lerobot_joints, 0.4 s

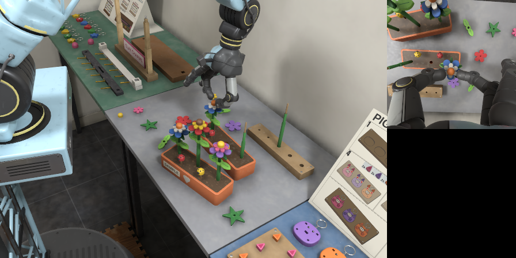R joints 0 35 20 112 -15 49 -78, 582 146 155, -22 -7 -97, -30 96 0, 21, tips 0 -24 158, 30 115 165, 0 21 161, -30 112 167. Torso joints 497. Camera 276 -736 794, 21 75 -63, 97 -25 2
{"j1.pos": 0.4, "j2.pos": 34.8, "j3.pos": 20.3, "j4.pos": 112.3, "j5.pos": -14.9, "j6.pos": 49.2, "j7.pos": -78.1, "grip.pos": 14, "thumb_x.pos": 0.0, "thumb_y.pos": -23.5, "thumb_z.pos": 158.4, "index_x.pos": 30.3, "index_y.pos": 114.6, "index_z.pos": 164.9, "middle_x.pos": 0.0, "middle_y.pos": 20.8, "middle_z.pos": 160.5, "ring_x.pos": -30.3, "ring_y.pos": 112.1, "ring_z.pos": 166.8, "t1.pos": 497.4}

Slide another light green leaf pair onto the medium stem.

{"j1.pos": 0.8, "j2.pos": 33.4, "j3.pos": 20.8, "j4.pos": 112.4, "j5.pos": -14.4, "j6.pos": 50.4, "j7.pos": -78.5, "grip.pos": 15, "thumb_x.pos": 0.0, "thumb_y.pos": -24.3, "thumb_z.pos": 158.5, "index_x.pos": 30.3, "index_y.pos": 124.5, "index_z.pos": 156.7, "middle_x.pos": 0.0, "middle_y.pos": 21.0, "middle_z.pos": 160.5, "ring_x.pos": -30.3, "ring_y.pos": 124.1, "ring_z.pos": 157.8, "t1.pos": 497.5}
